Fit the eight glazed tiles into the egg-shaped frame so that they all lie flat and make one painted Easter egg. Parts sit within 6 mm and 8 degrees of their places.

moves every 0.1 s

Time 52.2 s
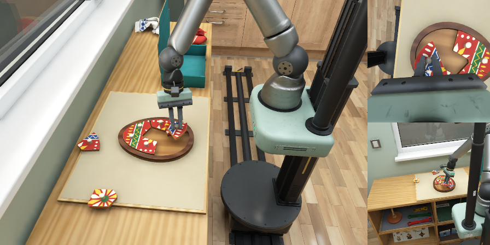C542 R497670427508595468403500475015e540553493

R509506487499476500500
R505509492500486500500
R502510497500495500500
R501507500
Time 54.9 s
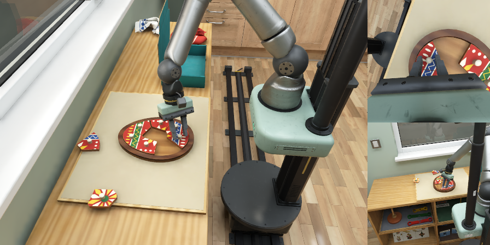C542 R499677425514594470409500458030e532560493

R492483499499505500500
R479483499498514499500
R461490499497526499500
R448496499496534499500
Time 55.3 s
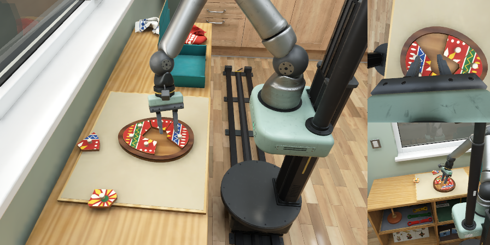C542 R486671425505593464401500486040e534558493

R443499498496538500500
R441500499496539501500
R441500499496539502500
R441500500496540502500
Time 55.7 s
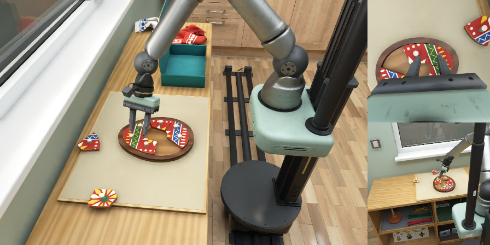C542 R460671424481591462410500545040e530560486

R441500499496540503500
R441501499497540504500
R442503500497540504500
R448504500498536504500
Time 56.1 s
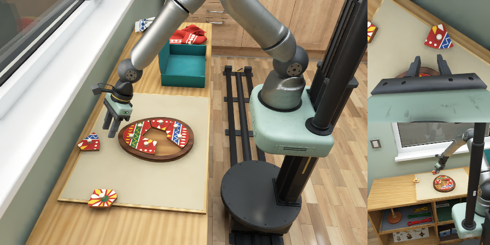C542 R437672424460588473446501584040e525562466

R457504500499529504500
R471502499500520503500
R486501500500510502500
R496501500
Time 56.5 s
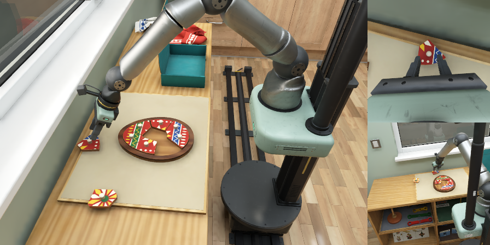C542 R424673424451586486474501597040e522567450

hold
hold
hold
hold
R497507499
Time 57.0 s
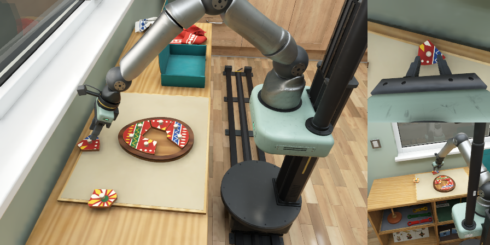C542 R424673424450586486475501597040e522568450

R493513498
R491516497
R491514498
R494510499
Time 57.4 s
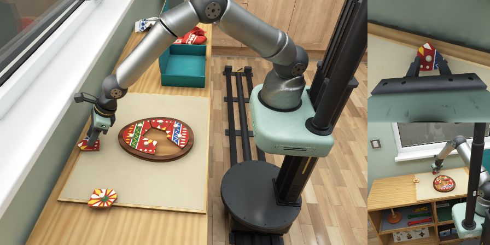C542 R420679423450586487475500597040e518573449

R497505499
R499502499
hold
hold
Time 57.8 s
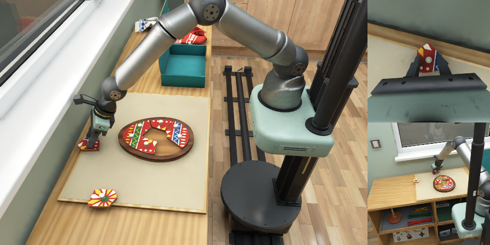C542 R419681423450586486475500597040e517574448

R500499500501500500460
hold
hold
hold
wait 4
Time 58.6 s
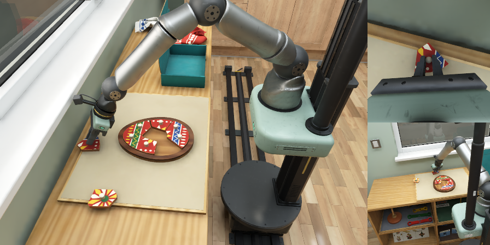C542 R419681423450586487475500597015e518574447

R500495500
R500488500
R503478500499502500500
R508474500500506500500
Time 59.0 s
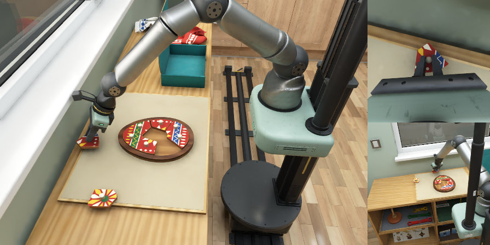C542 R420675423450586487476500597015e520571448

R522480498501516500500
R536490496500526500500
R546495495500534500500e544489436
R551498496501538500500e547497436
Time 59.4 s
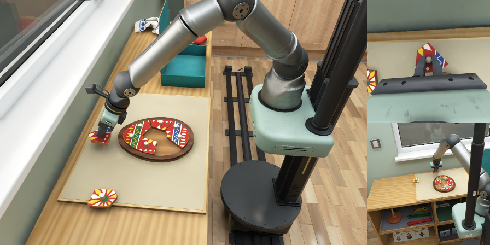C542 R434670421449586505511501599015e535564428

R553499495501540500500
R555499496501541500500
R556499495501541500500
R556500495501541500500
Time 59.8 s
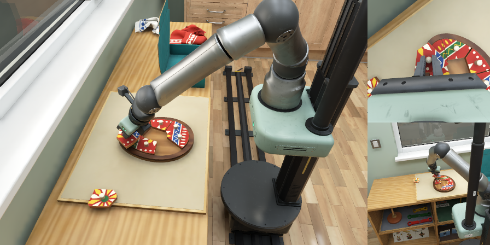C542 R458669419462586534566500575015e555567405

R556501495501541500500
R556501495501540500500
R548503496501535499500
R537507496500527499500
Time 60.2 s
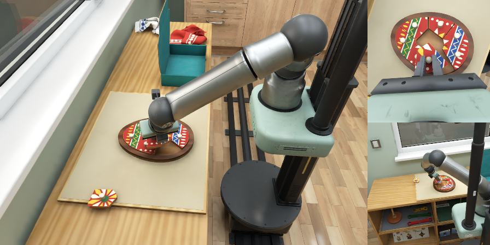C542 R481670417487586550597500526015e566573394

R522510498500516499500
R510511500500507500500
R502509500500502500500
R500505500
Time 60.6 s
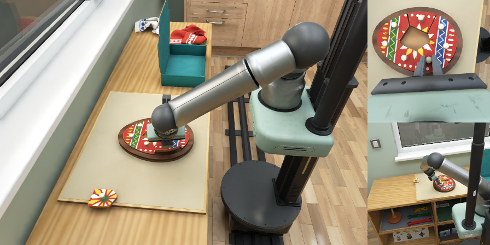C542 R487674417495586551599500511015e567575392

hold
hold
hold
R500502499
R500504499
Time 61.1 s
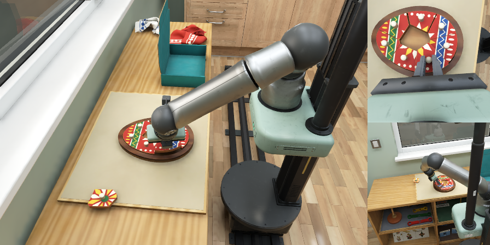C542 R487675417495586551599499511015e567576392

R500505500
R500506500
R500506499
R500505499
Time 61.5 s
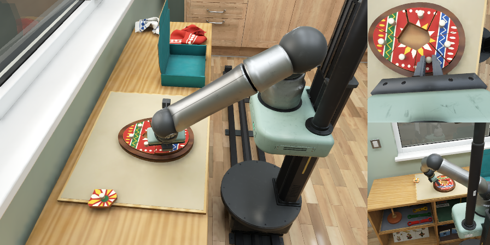C542 R487677416495586551599499511015e566577391

R500504500
hold
R500501500
hold
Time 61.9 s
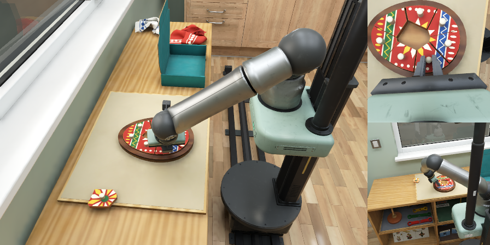C542 R487679416495586551599499511015e566578391

hold
R500500500500500500515
hold
hold
hold
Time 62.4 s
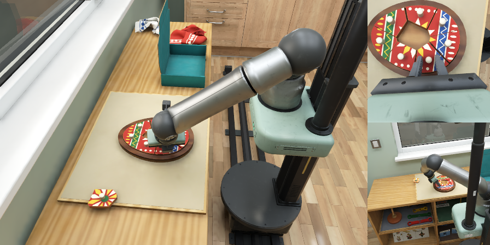C542 R487679416495586551599499511030e566578391

R500498500
R500495500
R499489498500498500510
R496483495500494500500
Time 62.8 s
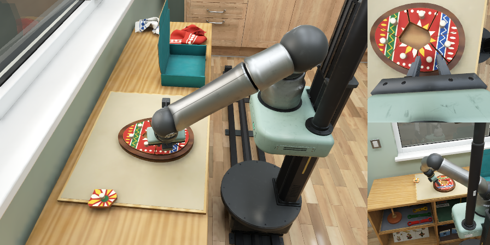C542 R487675416493586551599499514040e566577392

R489484489499485500500
R481490480498474499500
R475496473498466499500
R472499470497463499500
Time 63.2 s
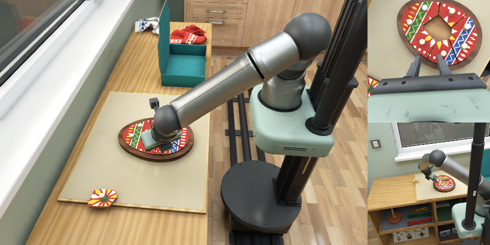C542 R479671408478587544588499547040e568571395

R471500469497461498500
R471500469498461498500
R471500468498461498500
R471500468498461498500
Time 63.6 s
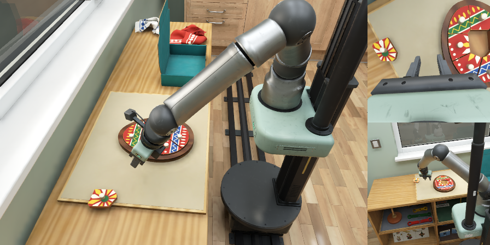C542 R467671394461589522546499589040e560566402

R471500469498461497500
R472500468499461497500
R472501468499461497500
R473503468499461497500
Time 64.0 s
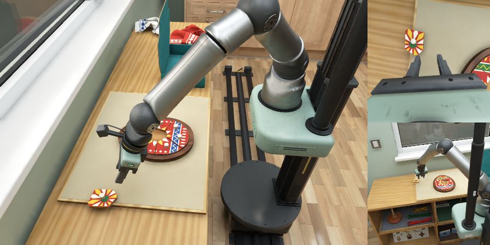C542 R454671379459591496488499599040e544566415

R475503472500465497500
R479504477500471498500
R486504485500480498500
R494503494500491499500
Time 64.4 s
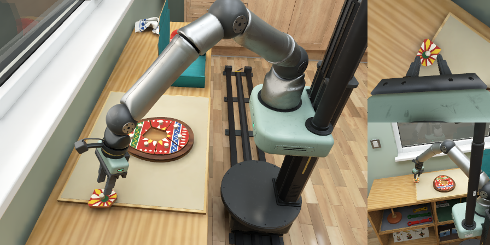C542 R445673369468593480445500584040e529573424

hold
hold
R500501500
hold
R500500500500499500500
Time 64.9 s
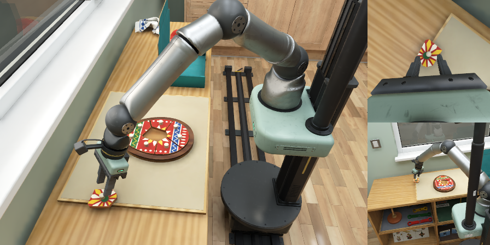C542 R445673368468592479445500583040e528573425

hold
hold
R498507498
R495514497
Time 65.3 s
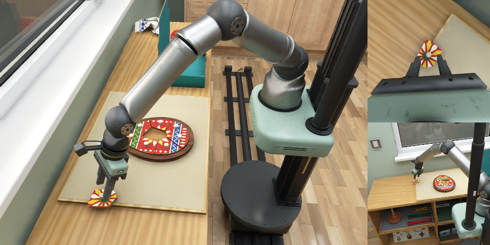C542 R444674368468592479444500583040e527574425

R494517496
R495515496
R496510497
R498506499
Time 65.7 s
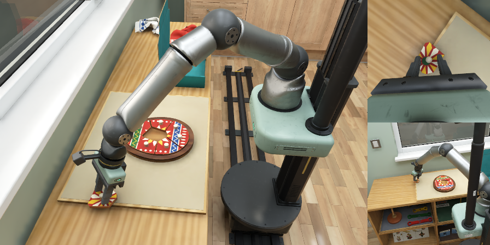C542 R442680367468593479444500583040e525580423

hold
hold
R500500500500500500460
hold
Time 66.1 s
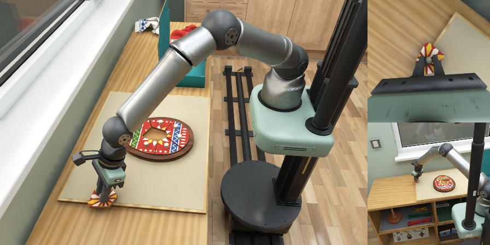C542 R442681367468592479444500583020e525580423

hold
hold
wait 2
R500494500
R500488500
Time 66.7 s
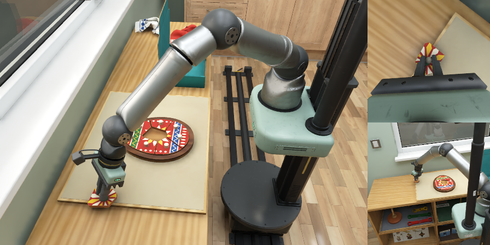C542 R442680367468593479444500583015e525580423

R501479502
R504474507500501500500
R511479521500504500500
R518489535500507500500
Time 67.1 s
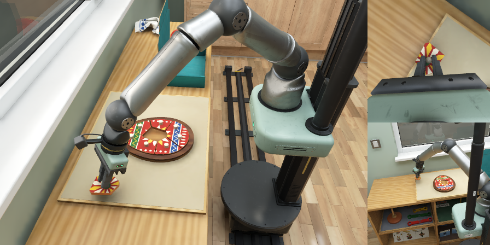C542 R445670373467592480448500585015e529572426

R524496546500508500500
R527499551500508499500
R528500552500509499500
R528500552500509500500
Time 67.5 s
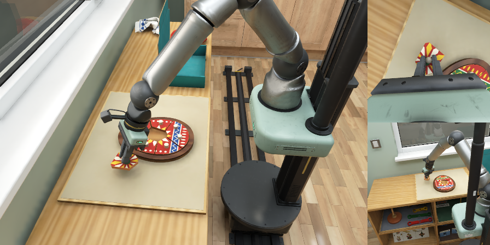C542 R457670395465592484459500591015e537558435

R528499552501509500500
R527500553501509499500
R528501551500509499500
R527501551500509500500
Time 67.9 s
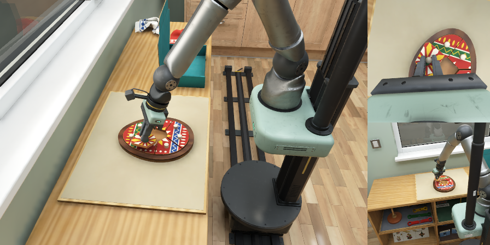C542 R470670419463592489472500596015e546549444

R523503543501508500500
R517506532501506499500
R510509518
R503510507500501500500
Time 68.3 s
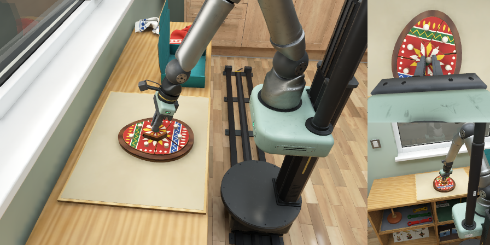C542 R476672431463593492479500598015e550545449

R501508501
R500504499
hold
hold
hold
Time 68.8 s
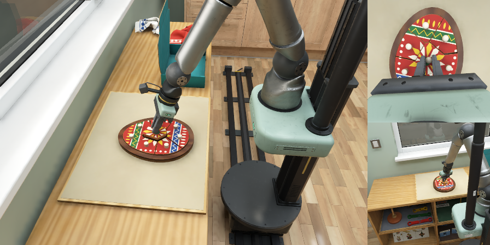C542 R476675431463593493480500598015e548546448

R500501500
R499503500
R499505500
R500506500
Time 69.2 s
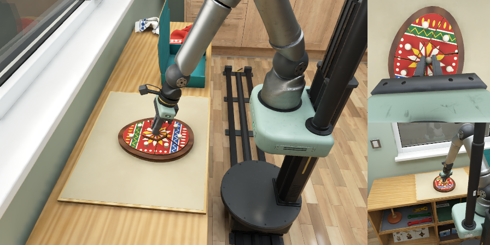C542 R476676431463593493480500598015e547547448

R500506500
R500505500
R500504500
hold
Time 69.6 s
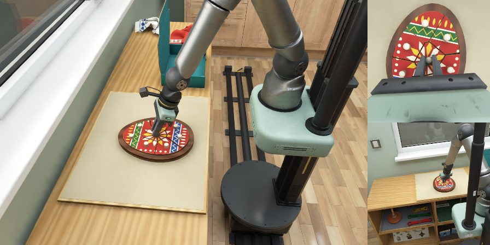C542 R476679431463593493480500598015e545548447

R500501500
hold
hold
R500501500500500500515
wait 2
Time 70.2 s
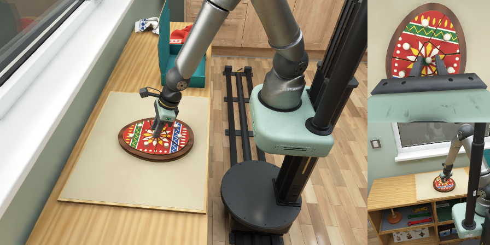C542 R476679431463593493480500598030e545548447

hold
R500496500
R500489500
R501477501
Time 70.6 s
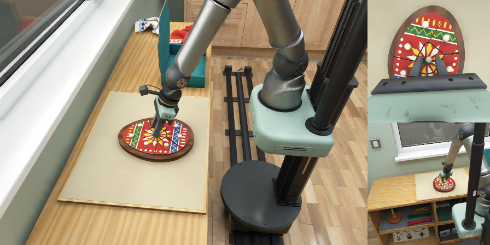C542 R476677431463593493480500598030e547547448

R502465503500501500500
R507457511500505499500
R514455523500510498500
R520456532500514498500
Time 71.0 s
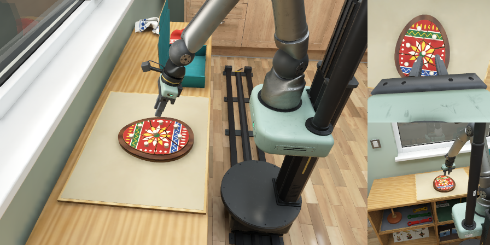C542 R480656438464593496490500600030e562539453

R522456537500516498500
R519460532500514498500
R513467521501510498500
R506478510501505499500
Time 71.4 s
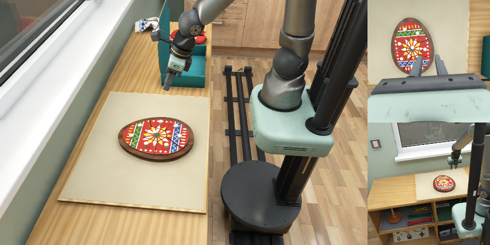C542 R488640450466594503508500600030e580534462

R501491504
hold
hold
hold
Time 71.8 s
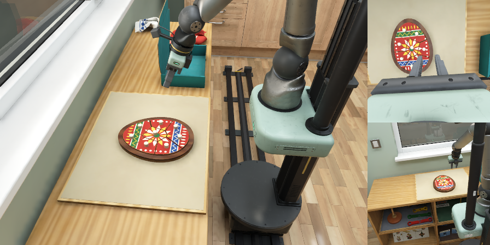C542 R488639450466594503509500600030e581533463

hold
hold
hold
hold
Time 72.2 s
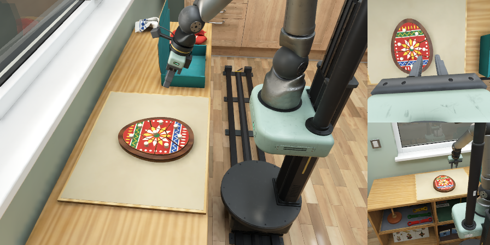C542 R488639450466594503509500600030e581533463

hold
hold
hold
hold
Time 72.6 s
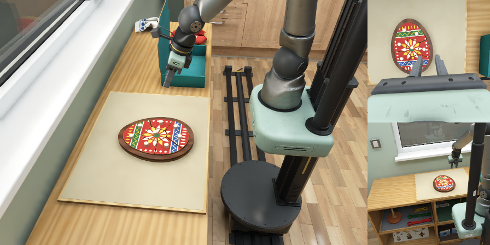C542 R488639450466594503509500600030e581533463

done
